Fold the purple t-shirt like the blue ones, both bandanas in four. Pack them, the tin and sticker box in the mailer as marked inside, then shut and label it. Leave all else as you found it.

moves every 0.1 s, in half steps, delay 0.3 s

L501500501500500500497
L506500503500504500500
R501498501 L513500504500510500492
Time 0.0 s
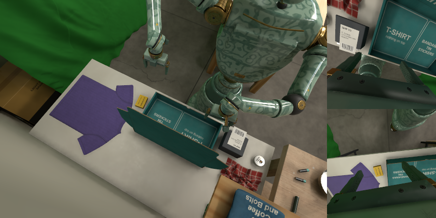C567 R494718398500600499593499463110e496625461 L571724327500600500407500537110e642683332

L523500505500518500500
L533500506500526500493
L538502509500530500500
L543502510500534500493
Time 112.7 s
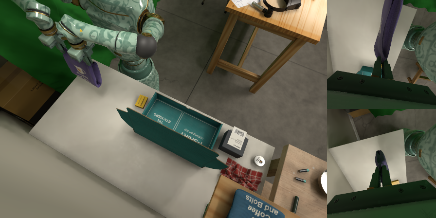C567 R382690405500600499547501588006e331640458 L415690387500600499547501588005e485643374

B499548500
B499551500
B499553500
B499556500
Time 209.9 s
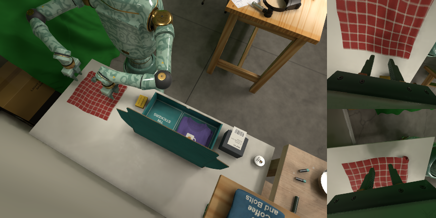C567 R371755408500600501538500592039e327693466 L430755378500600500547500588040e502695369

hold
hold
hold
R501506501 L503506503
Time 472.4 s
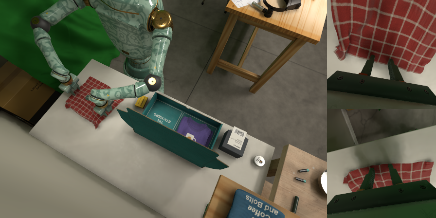C567 R364771392500600500547500588039e334696454 L419772357500600501556500583039e489710374

R500508503
L501506501
hold
hold
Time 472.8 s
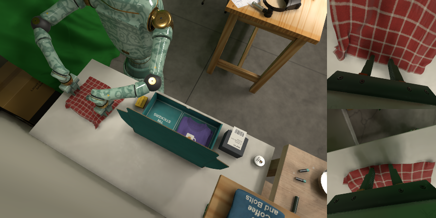C567 R364772392500600500547500588039e334696454 L419772357500600500556500583039e489711374

R500508503500500500497 L500506500501500499497
hold
hold
hold
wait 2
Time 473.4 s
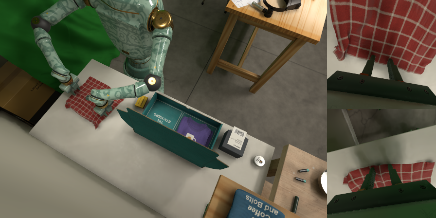C567 R364772392500600499547501588036e334696455 L419772357500600500556500583036e489710374

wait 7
L501508501
hold
L501506501
hold
hold
hold
hold
hold
L501508501
hold
hold
L501506501
hold
hold
hold
L501508501
hold
hold
L501506501
hold
hold
L501508501
hold
hold
L501506501
hold
hold
L501508501
hold
L501506501
hold
hold
L501508501
hold
hold
L501506501
hold
R499508501503500500495 L501508501501500499496
hold
R501508501500500500500 L501506501
hold
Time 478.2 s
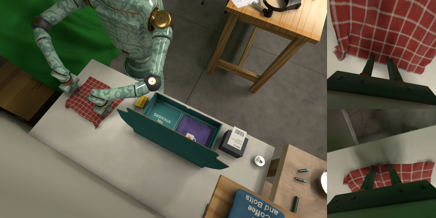C567 R364772392500600500547500588036e334696455 L419772357500600500556500583035e489711374

R500508503501500499496 L501508501500500500496
hold
L501506501
hold
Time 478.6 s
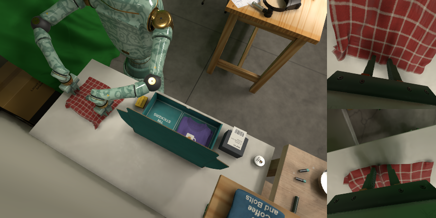C567 R364772392500600500547500588027e334696455 L419772357500600500556500583028e489711374

hold
hold
L500508500
hold
hold
L501506501
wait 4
L500508500
hold
hold
L501506501
hold
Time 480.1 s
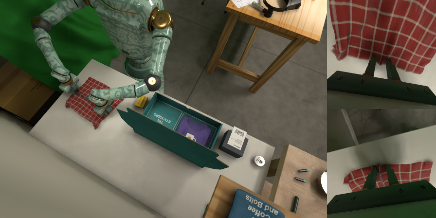C567 R364772392500600500547500588027e334696455 L419772357500600500556500583028e489711374

R500510503
hold
R500508503
L500508500
hold
hold
L501506501
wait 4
L500508500
hold
hold
L501506501
R500510503
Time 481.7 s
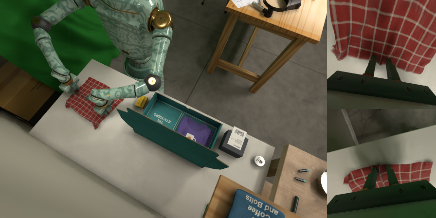C567 R364772392500600500547500588027e334696455 L419772357500600500556500583028e489711374

hold
R500508503
L500508500
hold
hold
L500506500
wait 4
R500510503
hold
R500508503
L500508500
hold
R500510503501500501496 L501506501501500499495
hold
R499508501
hold
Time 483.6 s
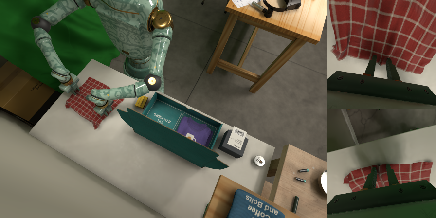C567 R364772392500600500547500588027e334696455 L419772357500600500556500583028e489711374

R499508501501500499496 L500508500500500500496
hold
hold
hold
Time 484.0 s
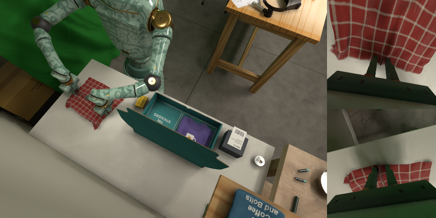C567 R364772392500600500547500588020e334696454 L419772357500600500557500583019e489710374

R500508503500500500496 L503506500501500499496
hold
hold
hold
L500508500
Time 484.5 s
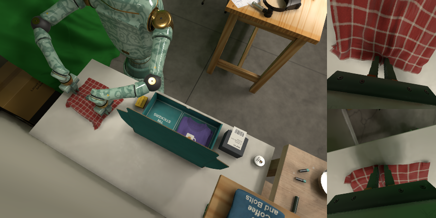C567 R364772392500600499547500588016e334696455 L419772357500600500557500582015e489710374

hold
hold
R500510503
L503506500
hold
R500508503
hold
L500508500
hold
hold
L501506501
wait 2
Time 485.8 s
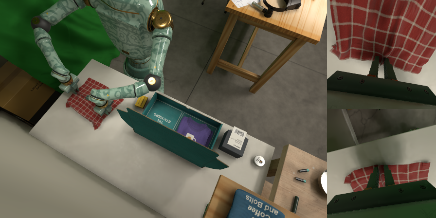C567 R364772392500600499547501588016e334696455 L419772357500600500557500582015e489710374

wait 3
L500508500
hold
hold
L501506501
hold
R500510503
hold
R499508501
L500508500
hold
hold
L501506501
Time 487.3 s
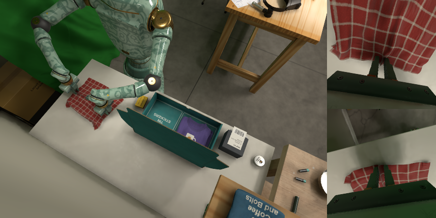C567 R364772392500600499547500588016e334696455 L419772357500600500557500582015e489710374

hold
hold
hold
L500508500
hold
hold
hold
L501506501
hold
hold
hold
L500508500
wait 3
L501506501
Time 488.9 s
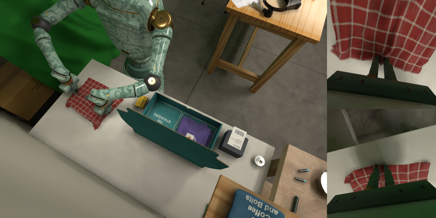C567 R364772392500600499547500588016e334696455 L419772357500600500557500582015e489710374

hold
R500510503501500501495 L500506500501500501496
R500508503
hold
L501508501
R499508501501500499497 L501508501500500500497
hold
L501506499
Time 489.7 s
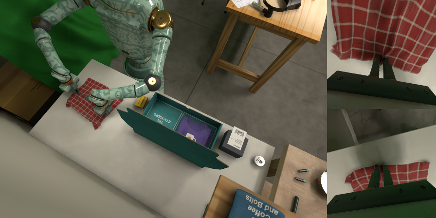C567 R365772392500600500547500588011e334696454 L419772357500600500557500582011e489711374

hold
R500508503500500500495 L500508500501500499495
hold
L501506501
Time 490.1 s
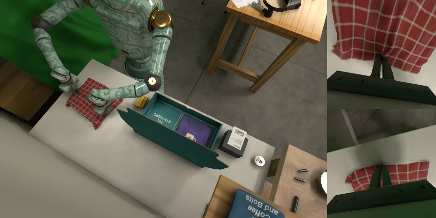C567 R364772392500600500547500588007e334696455 L419772357499600500557500582007e489711374

hold
R500510503
hold
R500508503 L500508500
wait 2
R499500501 L500498500500498500500
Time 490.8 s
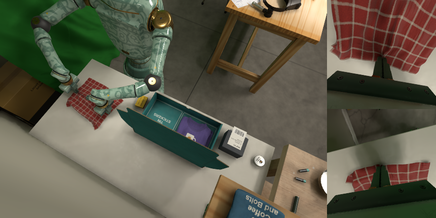C567 R364772392500600499547500588002e334696455 L419772357500600500557500582002e489711374

R501488501 L501486501
R501470501501500501500 L501468501500496500500
R501456501 L503454503
R500450503 L503450506499496499500
R501448501 L503450506499496499500
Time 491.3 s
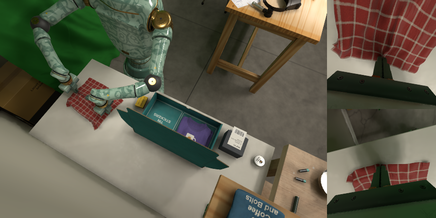C567 R365770392500600500547500588002e334696455 L419770357500600500556500583002e490710374

R503446503 L503446508501496499500
R504444507 L505442513503496500500
R506444511 L508442518500496500500
R506444514 L509442520500496500500
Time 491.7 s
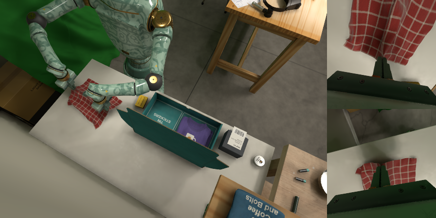C567 R365759392500600500547500588002e333689455 L419759358500600499553500585002e491704371

R509444517 L510444521500496500500
R510448518 L512448525501496499500
R510454521 L513454527501496499500
R510460524501500499500 L512460528
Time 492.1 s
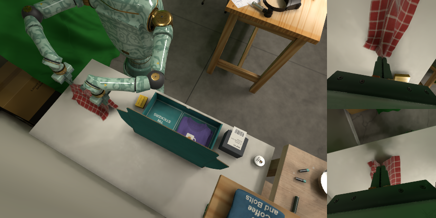C567 R366746395500600500547500588002e331682457 L421746362500600499550500586002e493696369

R512470525 L513468529500498500500
R513478524 L515476531500496500500
R515482528 L516484532
R516484532 L518486534503500500500
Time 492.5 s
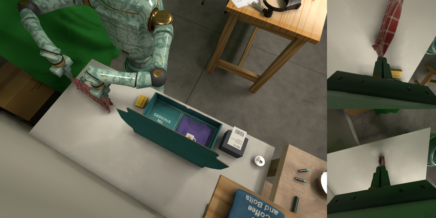C567 R368737399500600500547500588002e329675460 L424737368500600499548500588002e496689368

R519488535 L519486538
R522488538 L521488542
R524488542 L524490545
R524490545 L524490548
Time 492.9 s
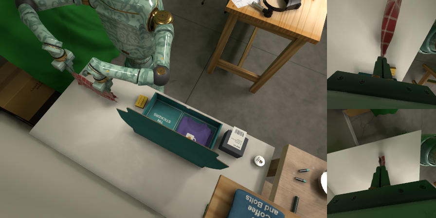C567 R371733406500600500547500588002e328672463 L427733375500600500547500588002e499685367

R525492549 L525492552
R527492550 L527494553
R528494552 L528494552e510494501
R527496550 L525496549e508496500
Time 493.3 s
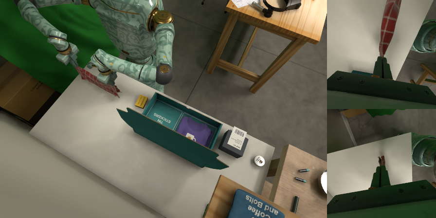C567 R377731417500600500547500588002e326669467 L433731386500600500547500588002e503681367

R521498539 L521498539e506496500
R513500527 L515498528
R507498513 L507498515
L503500506
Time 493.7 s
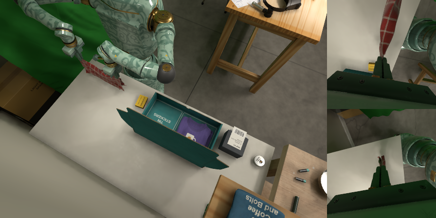C567 R383730427500600500547500588002e325666470 L439730397500600500547500588002e505680367

R501500501
hold
hold
hold
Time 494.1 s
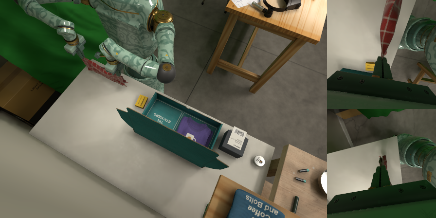C567 R383730428500600501547499588002e325666470 L440730398500600500547500588002e505679368

hold
hold
hold
hold
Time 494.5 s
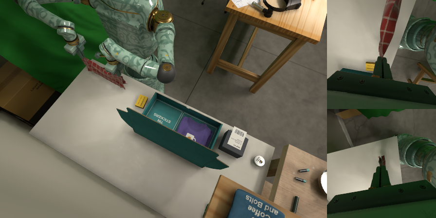C567 R384730429500600501547499588002e325666470 L440730398500600500547500588002e506679368

hold
hold
hold
hold
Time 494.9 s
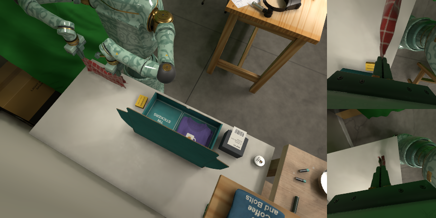C567 R384730429500600501547499588002e325666470 L440730398500600500547500588002e506679368

hold
hold
hold
R501506501 L501506501
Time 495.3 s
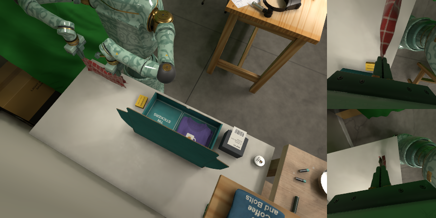C567 R384730429500600501547499588002e325666470 L440730398500600500547500588002e506679368

R502514504 L502516504
R502524504497500500500 L502526504
R500530500 L499530499
R496532490 L494532489499500501500
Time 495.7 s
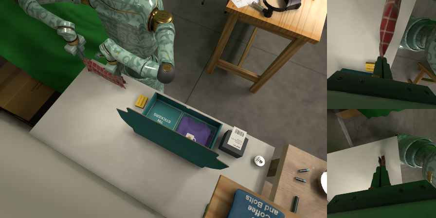C567 R384731429500600501547499588002e325667470 L440731399500600500547500588002e506680368

R490532479 L490532479
R485530475 L488530472
R484530474 L485528472
R485530475 L487528473
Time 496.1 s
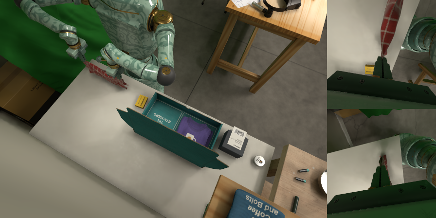C567 R383738427500600500547500588002e325671469 L439738397500600500547500588002e505685368

R488530475 L488530475
R488530475 L487530476
R487530476 L487530476
R485528475 L488528475
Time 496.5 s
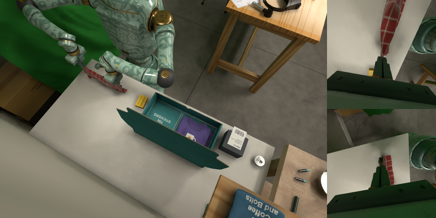C567 R379746421500600500547500588002e325678467 L436746390500600500547500588002e505692368

R485528475 L488528475
R487528476 L485528475
R488528475 L485528475e492528506
R487528473 L487528473
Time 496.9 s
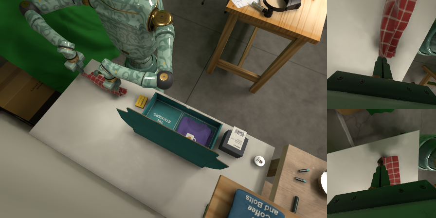C567 R376752415500600500547500588002e326683465 L433752384500600500547500588002e504697369

R484528474 L487528473
R484528474 L487528473
R485526475 L487526473
R485524472 L485526472
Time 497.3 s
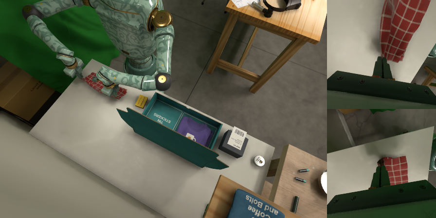C567 R373758410500600500547500588002e327686463 L430758379500600500547500588002e502701370

R485524472 L485524472
R484522471 L485522469
R484518471 L485518469
R484514471 L484516471
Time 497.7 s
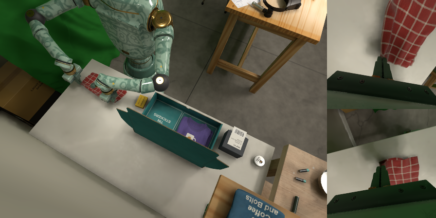C567 R370764403500600500547500588002e329690461 L426764373500600500547500588002e499705371

R485512472 L485516472
R488510478 L488512478
R493506485 L493506485
R496500493 L496500493
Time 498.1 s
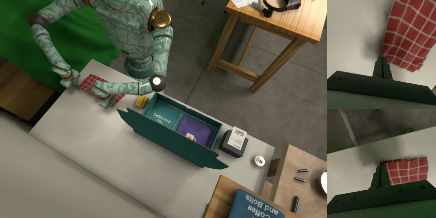C567 R366768396500600500547500588002e331694458 L422769366500600500547500588002e496708372

hold
hold
hold
R500498500501500501510 L501500501500500500510
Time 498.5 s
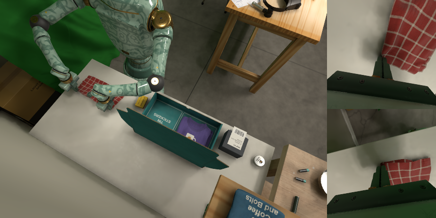C567 R365769394500600500547500588002e333695456 L421770363500600500547500588002e493709373

R500498500501500501507 L500498500500500500507
L500498500
hold
hold
hold
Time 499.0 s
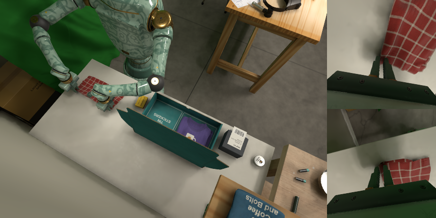C567 R365769393500600500547500588012e333695456 L421770363500600500547500588008e493709373

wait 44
R501500501500500500507 L501500501500500500507
hold
L500498500
R500498500
R500498500500500500507 L501498501500500500507
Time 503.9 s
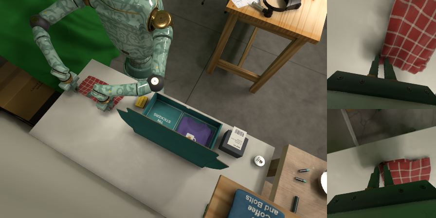C567 R365769393500600500547500588015e333695456 L421770363500600500547500588015e493709373

L501498501
hold
hold
R500492503 L500492500
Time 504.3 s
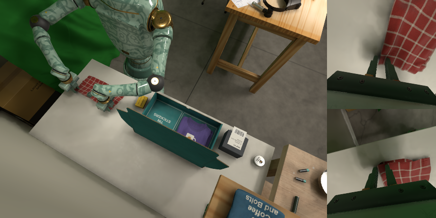C567 R365769393500600500547500588022e333695456 L421770363500600500547500588022e493709373

R499480501 L501480501
R499466501499500499504 L503466500499500499504
R499454501 L503456500
R500452500500492500503 L502452504500492500505
R503458497501480501500 L503458514500478500500
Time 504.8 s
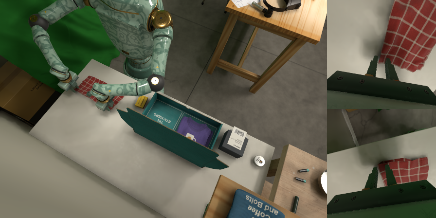C567 R364767393500600500547500588025e333694456 L421767363500600500547500588022e494707372

R506466494500470500503 L506464525500470500505
R508470491500468500500 L509468539501468499500
R511472488500468500503 L511472552501468499505
R514474486500466500500 L513474559500466500500
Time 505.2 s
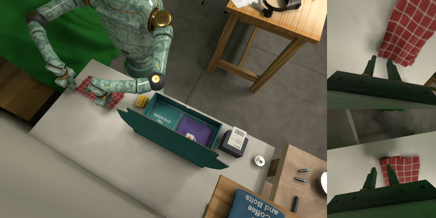C567 R365757393500600500538500592032e332689457 L422757365500600499538501593036e494701370

R517480485500466500503 L513476562500466500505
R518484484500468500500 L510482562501468499500
R517488485500468500503 L504488556503468500505
R518492487500468500500 L500492547501466501500
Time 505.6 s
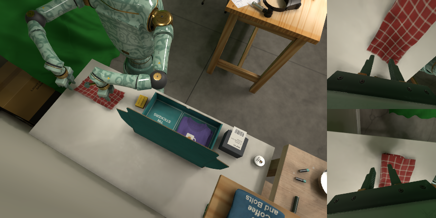C567 R367751390500600500513500599038e333687454 L424752376500600499513501599046e497695369

R520496488501468499500 L498496540500466500500
R521498490501466499500 L492496534500468500500
R521500490500466500500 L489498531500468500505e482496502
R522498491500468500500 L488498530500468500500
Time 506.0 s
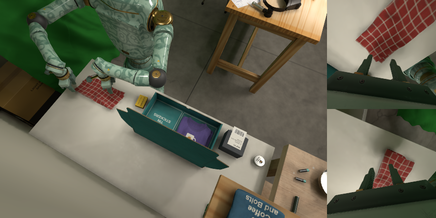C567 R371749387500600500488500599041e336687451 L425749388500600499487501599051e496691368

R522498491501468499504 L488500530500466503500
R524500490501468499500 L485500530500466503500
R527502489501468499500 L484500529500468500505
R527500489499468499500 L481500529500468500500
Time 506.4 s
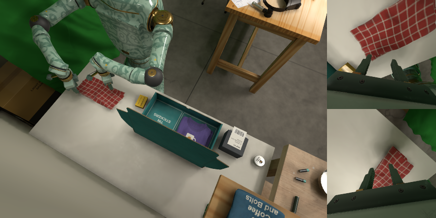C567 R377749384500600501460499592045e340689447 L423749395500600499460501591056e490688369

R527500489499466499500 L481500529499468501503
R529500489501466499500 L479500527499468501500
R531500488501468499504 L478500526499466501503
R531502488501468499500 L475500523499466501500
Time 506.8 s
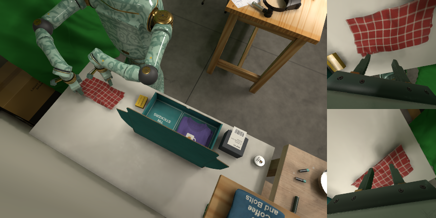C567 R382749382501600502441499581045e343690444 L419749401500600499440501580064e485686369

R531502491500468500500 L472502523500468503500
R531502491499470499500 L474502522500470503500
R527502492500474497500 L476500516500474500503
R521502495501480499500 L482500513500482500500
